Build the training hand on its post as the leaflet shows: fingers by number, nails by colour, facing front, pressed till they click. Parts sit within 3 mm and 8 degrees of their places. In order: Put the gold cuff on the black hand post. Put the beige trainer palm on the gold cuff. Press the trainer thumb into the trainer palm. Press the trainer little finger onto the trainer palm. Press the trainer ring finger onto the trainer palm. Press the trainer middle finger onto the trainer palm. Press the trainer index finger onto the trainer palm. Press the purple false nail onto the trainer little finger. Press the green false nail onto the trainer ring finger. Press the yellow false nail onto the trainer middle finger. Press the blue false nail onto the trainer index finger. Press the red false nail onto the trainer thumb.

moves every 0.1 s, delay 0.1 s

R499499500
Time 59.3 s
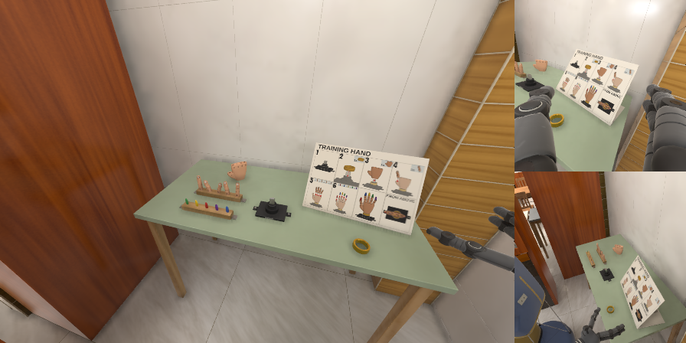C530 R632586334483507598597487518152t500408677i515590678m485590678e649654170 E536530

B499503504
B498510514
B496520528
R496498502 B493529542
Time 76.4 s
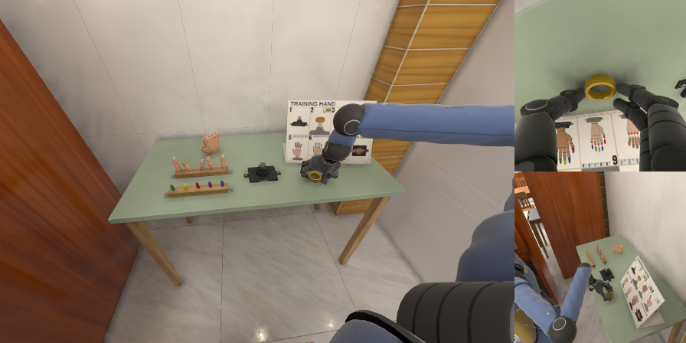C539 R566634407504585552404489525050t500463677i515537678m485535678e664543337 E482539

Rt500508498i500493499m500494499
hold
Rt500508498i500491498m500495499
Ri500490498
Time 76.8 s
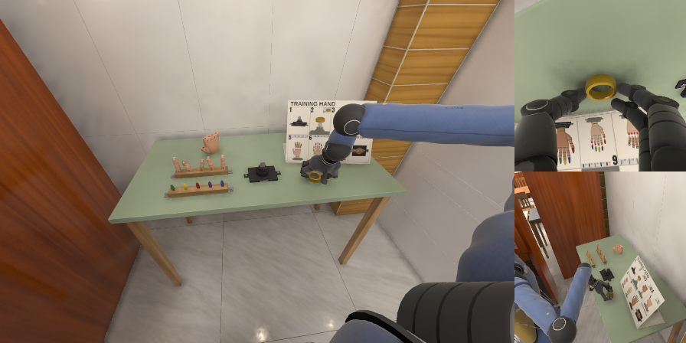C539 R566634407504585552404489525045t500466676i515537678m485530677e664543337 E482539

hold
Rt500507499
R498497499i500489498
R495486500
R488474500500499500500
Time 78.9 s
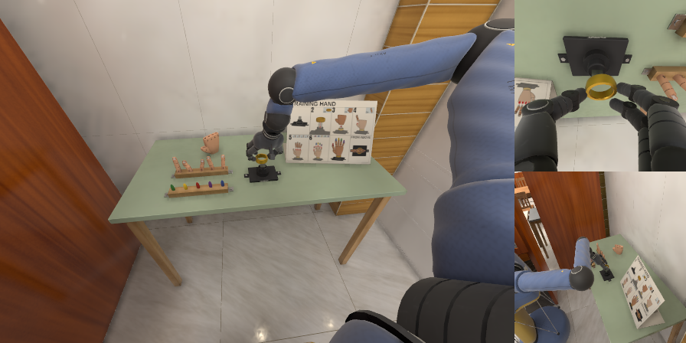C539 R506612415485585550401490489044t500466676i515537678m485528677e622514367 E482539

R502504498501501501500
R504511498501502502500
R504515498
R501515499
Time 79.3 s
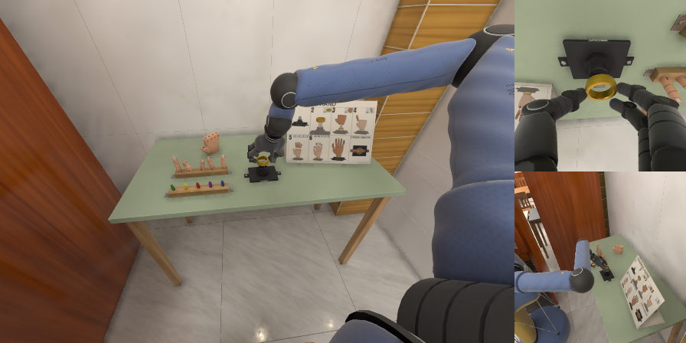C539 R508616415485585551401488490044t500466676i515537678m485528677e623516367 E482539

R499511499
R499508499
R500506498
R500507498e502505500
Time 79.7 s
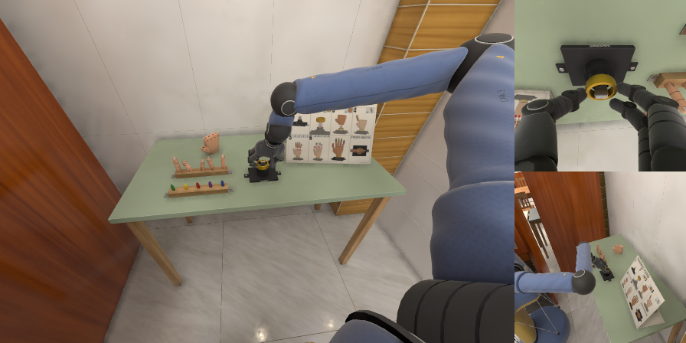C539 R508621415485585551401488490044t500466676i515537678m485528677e623519368 E482539

R500508499e500506501
R499507499e502506501
R499505499
R499504499
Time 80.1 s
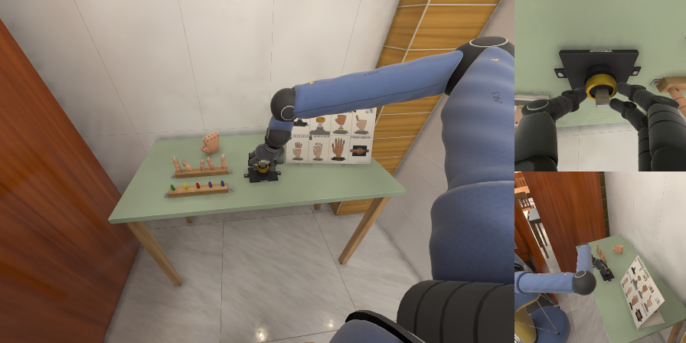C539 R508625415485585551401488490044t500466676i515537678m485528677e623521369 E482539

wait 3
Rt500506499i500492499m500499500
Rt500502500i500497500
Rt500499500i500501500m500501500
Rt500498500i500502500m500503500
Rt500497500i500503500m500505500
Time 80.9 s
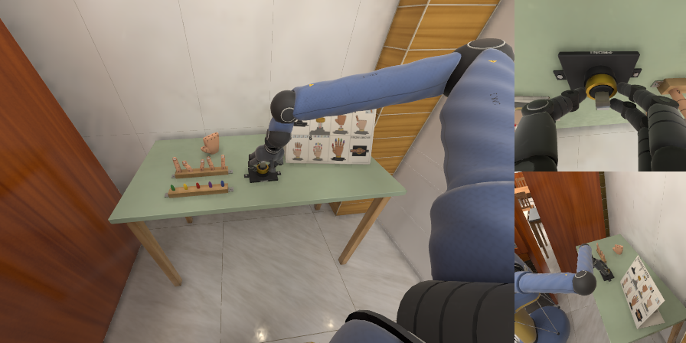C539 R508626415484585551401488490045t500465677i515537678m485527676e623522369 E482539

Rt500496500i500504500m500505500
Rt500488500i500511500m500516501
Rt500481500i500519500m500523501
Rt500476500i500524500m500528501
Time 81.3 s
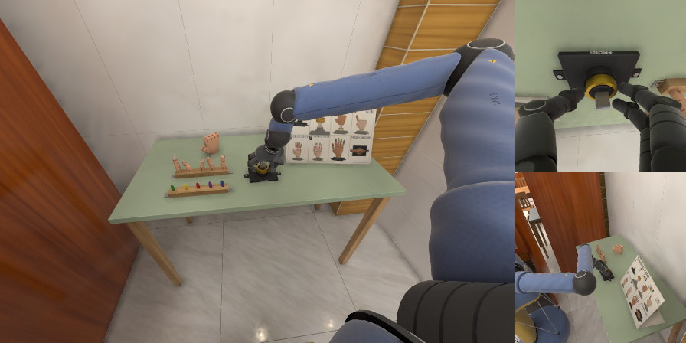C539 R508626415484585551401488490057t500459677i515543678m485535677e623522369 E482539

Rt500477500i500522500m500525501
Ri500512499m500516500
hold
hold
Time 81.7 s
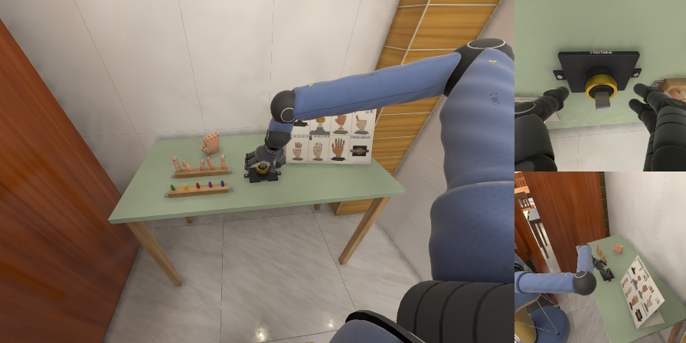C539 R508626415484585551401488490113t500432677i515569679m485566679e623522369 E482539

hold
Rm500501500
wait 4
R500497499
R500494499
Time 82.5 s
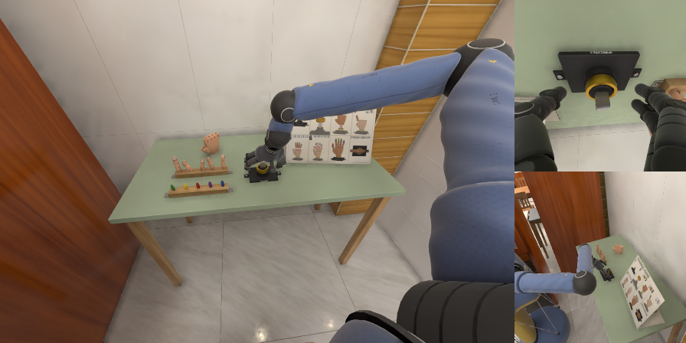C539 R508626415484585551401488490117t500429677i515569678m485569678e623522369 E482539

R499484499
R496474501499500500500
R482471511497496498500e488485502
R468475522495491495500e473483510
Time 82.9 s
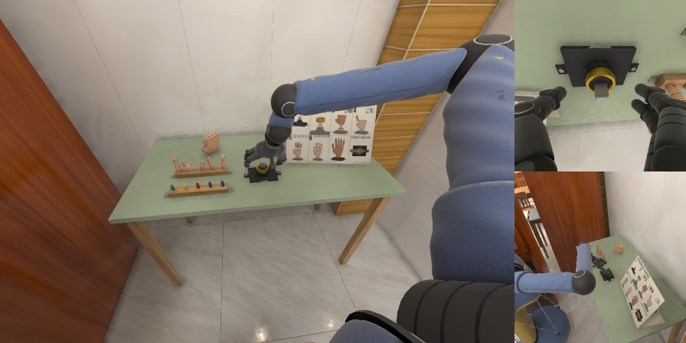C539 R507620415484585550401488490117t500429677i515569678m485569678e623519368 E482539

R459482529493488494500e462485515
R457487531492486493500
R457489531492485493500
R457490531492485493500
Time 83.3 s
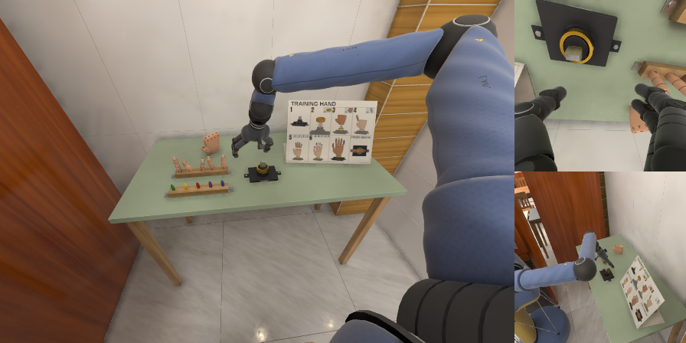C539 R492612427484591539404494474117t500429677i515569678m485569678e607511374 E482539

R457491531492485493500e443493516
R456491531492485493500e437492514
R457491530492485494500e433494512
R458492529493486494500
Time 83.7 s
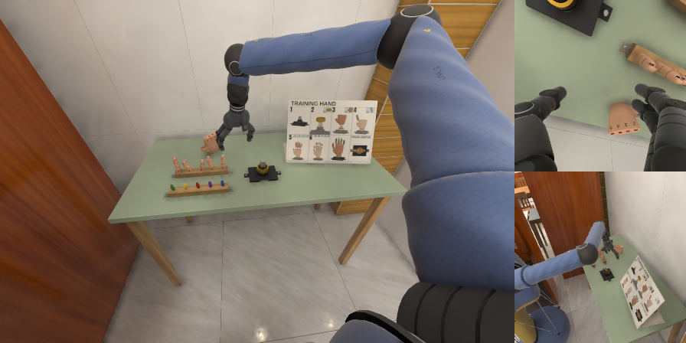C540 R473608441487597523412499453117t500429677i515569678m485569678e582507380 E482539

R461492527494487494500
R465493525494488494500
R468494523495489494500
R471495520496490495500
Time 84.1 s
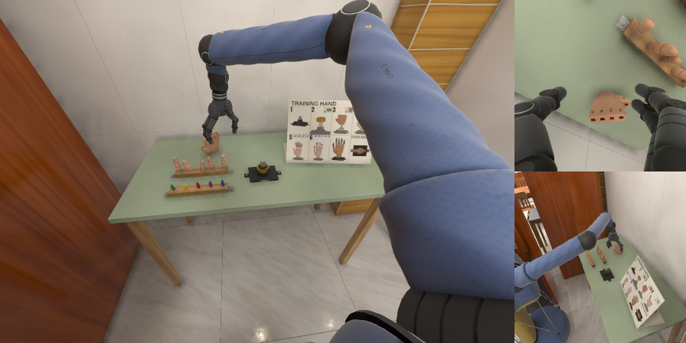C540 R457606453493599509423500436117t500429677i515569678m485569678e551506383 E482539

R473496517496491495500
R477499516497493496500e428511490
R478503513498495497500e434511487
R484502510499497498500e450511488
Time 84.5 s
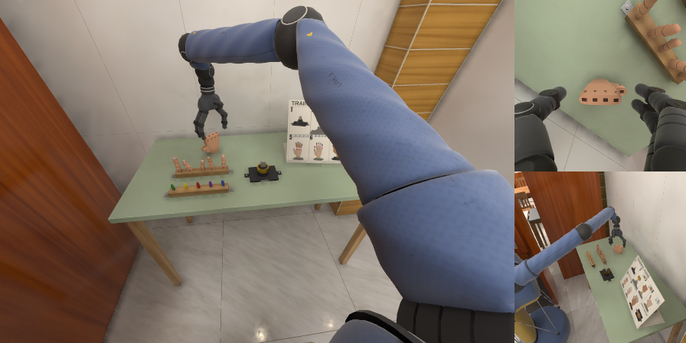C540 R446604461498600501433499426117t500429677i515569678m485569678e521509380 E482539

R492500504
hold
hold
hold
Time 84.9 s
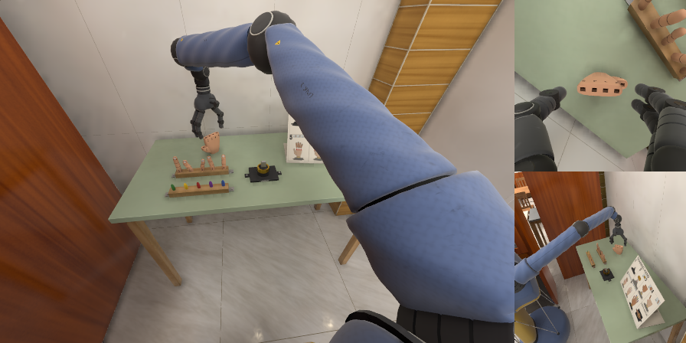C540 R442605465500600499435499424117t500429677i515569678m485569678e510510376 E482539

hold
hold
R500500498
hold
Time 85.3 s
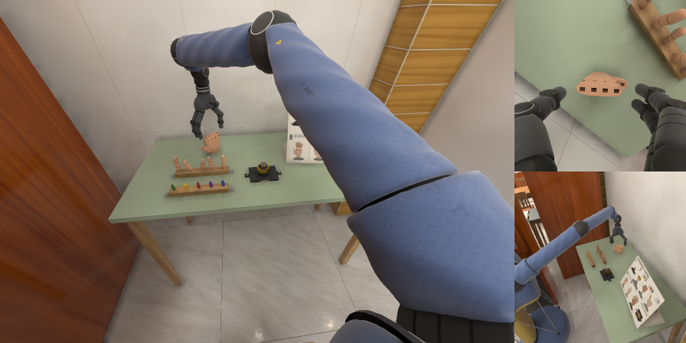C540 R442605464500600500435500424117t500429677i515569678m485569678e510510376 E482539

hold
hold
R500509499501500500500t500505500i500494500m500495500
R501519500
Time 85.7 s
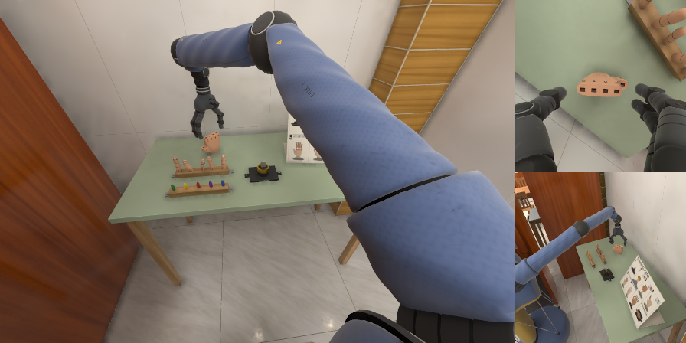C540 R442606464500600500435500424117t500429677i515569678m485569678e510510377 E482539

R501522499i500494500m500495500
R500518499t500502500i500494500m500495500
R499510498t500502500i500494500m500495500
Rt500502500i500494500m500495500
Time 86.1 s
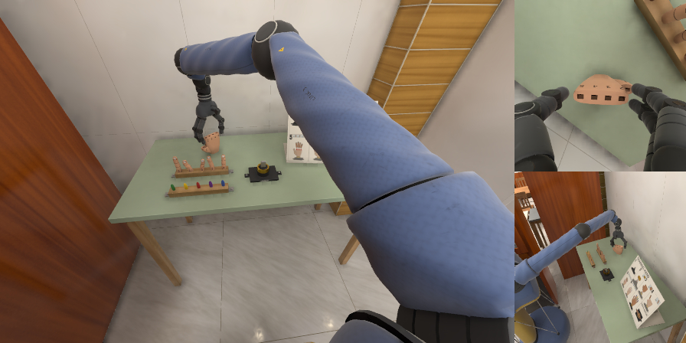C540 R442614465500600500435500424106t500434677i515562678m485563678e512514379 E482539

Rt500503500i500494500m500495500
Rt500504500i500494500m500495500
Rt500504500i500494500m500495500
Rt500504500i500495500m500495500
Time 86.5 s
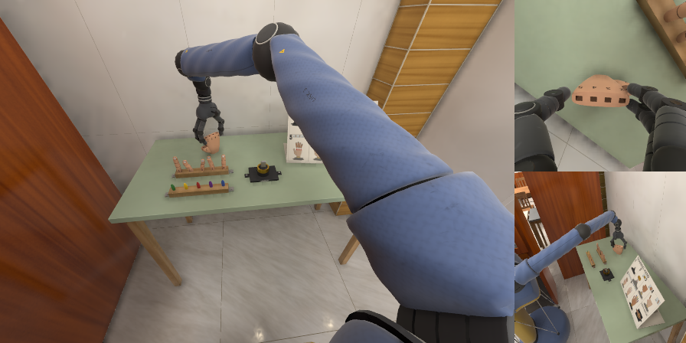C540 R442615465500600500435500424096t500437677i515555678m485557678e512515379 E482539

Rt500504500i500495500m500495500
Rt500504500i500500501m500495500
Rt500504500i500501500m500495500
Rt500500499i500499500m500499500
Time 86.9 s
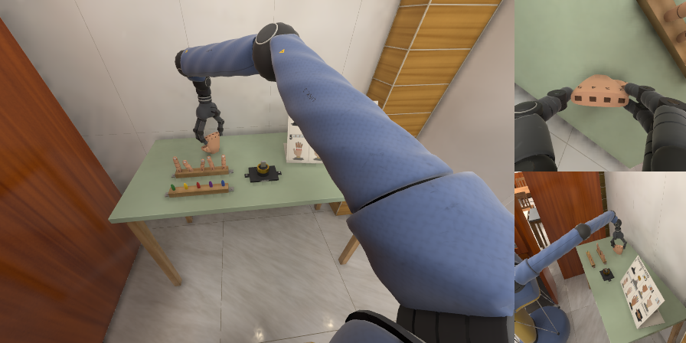C540 R442615465500600500435500424086t500443677i515552678m485551678e512515379 E482539

Rt500512499i500489499m500491499
Rt500525498i500479498m500481498
Rt500535495i500474496m500473496
hold
Rt500535493i500474495m500469494
hold
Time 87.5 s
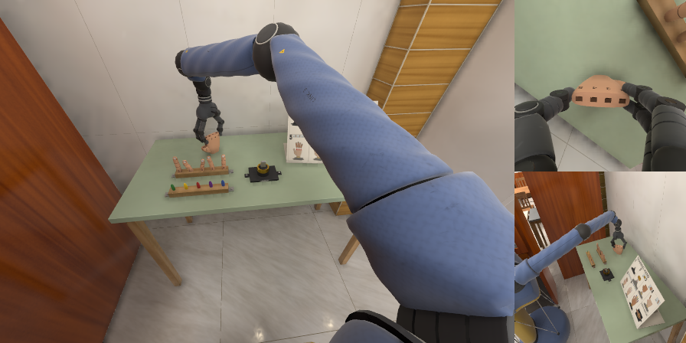C540 R442615465500600500435500424080t500446676i515546678m485550678e512515379 E482539

Ri500475495
hold
R500498498
hold
R500497498
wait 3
R503486496
R508476492501501500500
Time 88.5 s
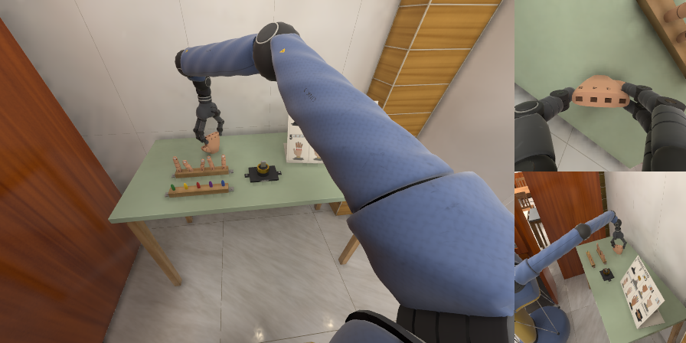C540 R442615465500600500435500424079t500446676i515546678m485550678e512515379 E482539

R521473483501505500500
R533477474500510500500e550474503
R540481470499513501500e557471500
R541485468499514501500
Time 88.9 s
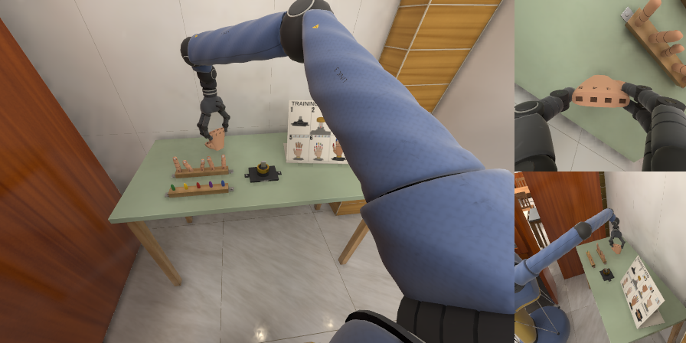C540 R453605457500600502428501431079t500446676i515546678m485550678e528505379 E482539

R541488468499514500500e555487499
R541488468498514500500e549482494
R541488467498515500500e547482491
R542487467498515500500e549489492
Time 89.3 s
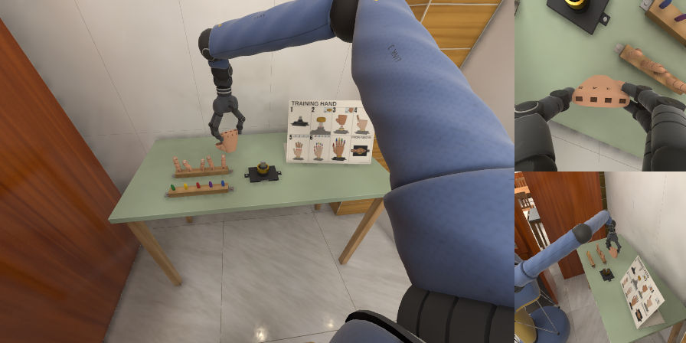C540 R470601443500600502415500448079t500446676i515546678m485550678e554494378 E482539

R542487468499514500500
R542487468499514500500e548495491
R541488468498515499500e542486484
R540488468498514499500e540485482
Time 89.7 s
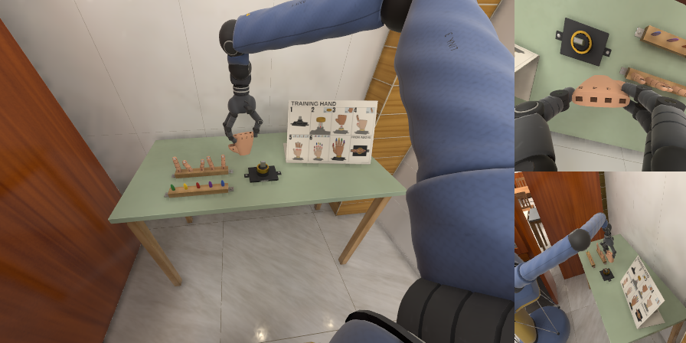C540 R488596430499600502405500468079t500446676i515546678m485550678e577489373 E482539

R537489470499513499500e540493485
R535492473499512500500e538500488
R527497479499509500500
R519499485499505500500
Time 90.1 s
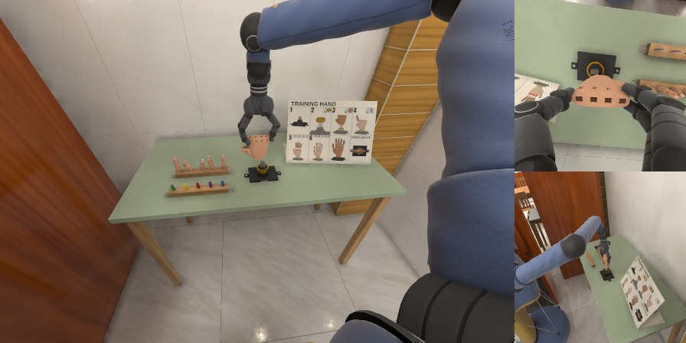C539 R504593418499600501401499486079t500446676i515546678m485550678e595485366 E482539

R509500491
R502499496499501499500
hold
hold
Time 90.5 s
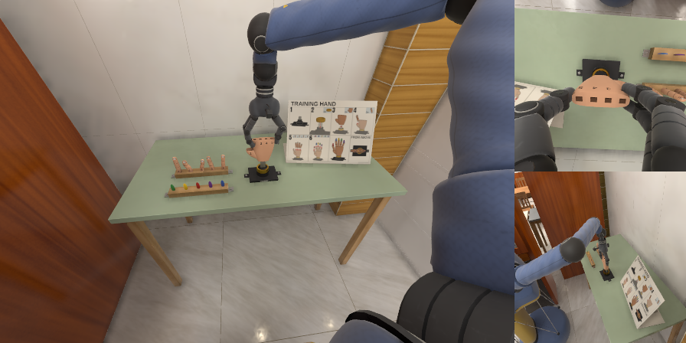C540 R507594415500600501401500489079t500446676i515546678m485550678e601486364 E482539

hold
hold
R500498498
R500500497499500500500
R499502497
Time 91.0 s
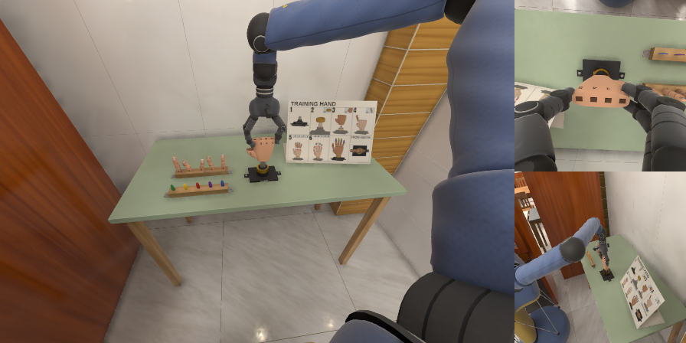C540 R508594415500600500401500489079t500446676i515546678m485550678e601486364 E482539

R499503498
R500503499
R500501499
R499500499
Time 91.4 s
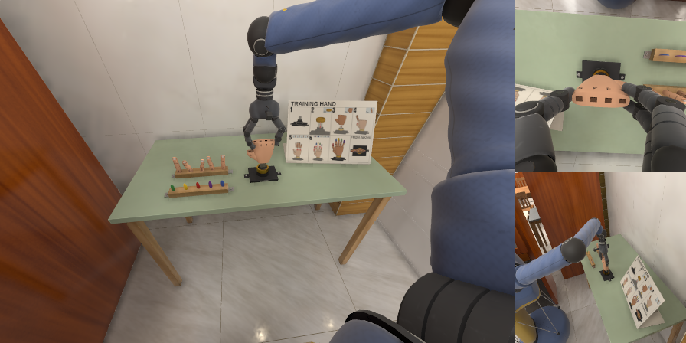C540 R508596414500600499401500489079t500446676i515546678m485550678e601487365 E482539

R499501499
R499503499
R500504498
R500504498
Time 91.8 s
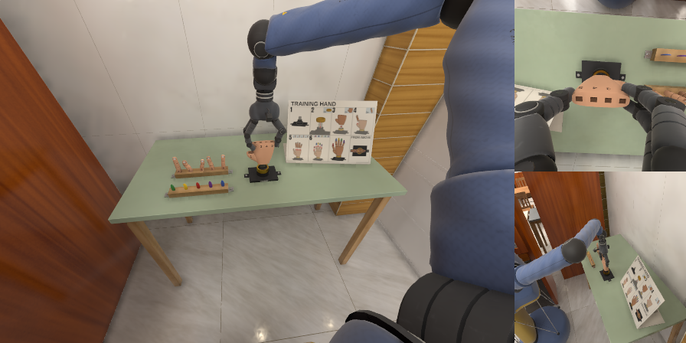C540 R508598415500600499401500489079t500446676i515546678m485550678e601488365 E482539

R500503499
R499503499
R499504499
R500504499
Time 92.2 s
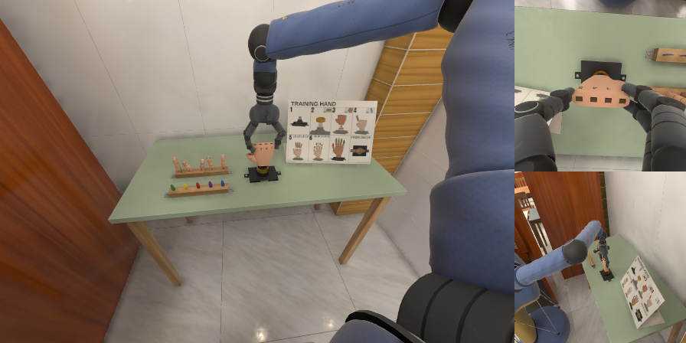C540 R508600415500600499401500489079t500446676i515546678m485550678e601489366 E482539

R500503498
R500503498e501502501
R499503499e500502501
R499503499e500504502
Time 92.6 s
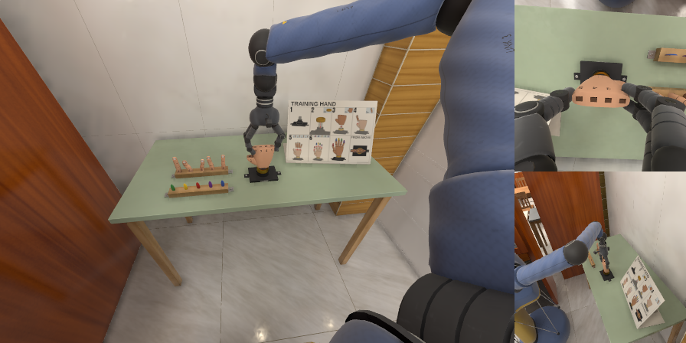C540 R508603414500600499401499489079t500446676i515546678m485550678e601490367 E482539

R500504499500500500500e501505502
R500504499e501504502
R500507498
R499509499
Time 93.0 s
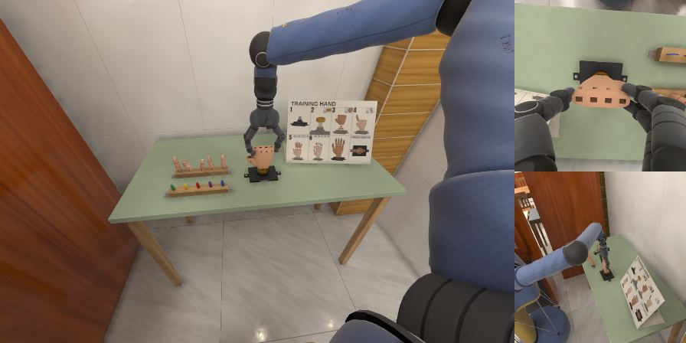C539 R508604415499600499401499489079t500446676i515546678m485550678e601491367 E482539

R500511499i500474495m500471495
R500512498
R500498499
hold
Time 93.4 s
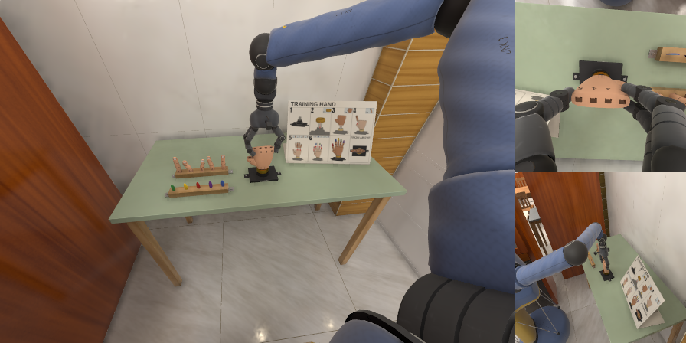C539 R507604415499600500401499489079t500446676i515545677m485550677e601491368 E482539

hold
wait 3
R499498498
R499497498
hold
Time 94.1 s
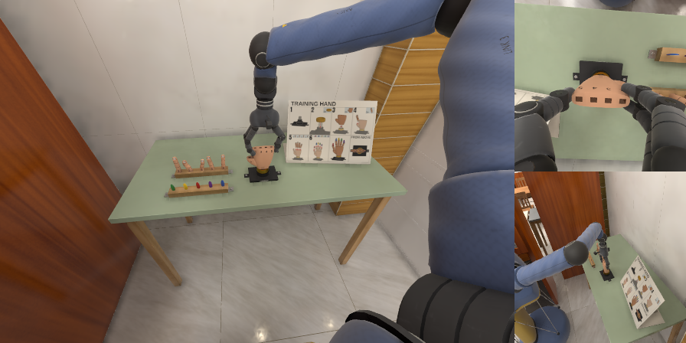C540 R508604415499600499401499489079t500446676i515545678m485550677e601491367 E482539

hold
R500496498
hold
hold
R499497499
hold
hold
hold
R499498499
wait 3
Rt500525497i500482497m500479498
R500497499t500507500i500495500m500494500
R500496498t500499500i500501500m500501500
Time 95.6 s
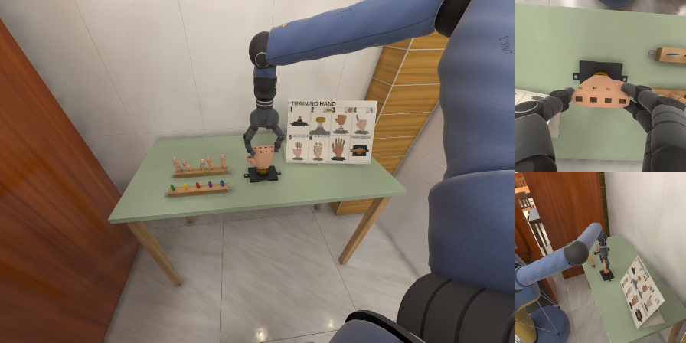C540 R507604415499600499401499489080t500446676i515545678m485551678e601491367 E482539

Rt500498500i500502500m500502500
Rt500497500i500503500m500503500
Rt500496500i500505500m500503500
Rt500495500i500512500m500505500
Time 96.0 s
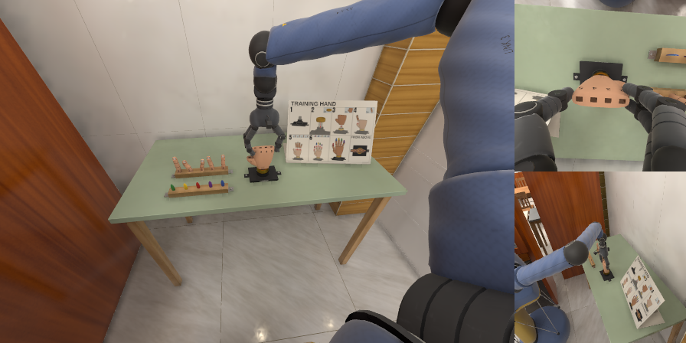C540 R508603414499600499401499489086t500443676i515548678m485555678e601491367 E482539

Rt500498500i500512499
Rt500501500i500507499m500502500
Ri500501500
R499498499m500499500
